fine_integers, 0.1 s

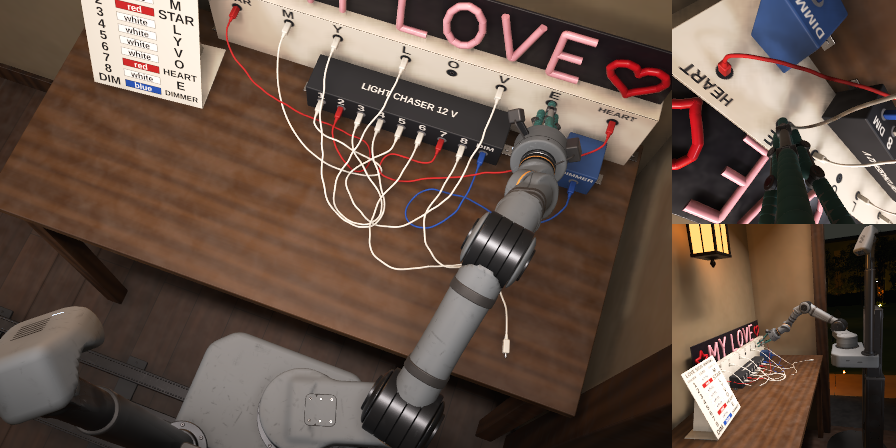R 783 -236 164, 86 0 -51, -51 -1 -86, 16. Base. Camera -75 -123 1522, 34 14 -93, 35 -94 -1
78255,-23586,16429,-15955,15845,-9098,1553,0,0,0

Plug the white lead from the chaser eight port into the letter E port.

79436,-23614,16432,-15919,15846,-9147,865,7,-2,0
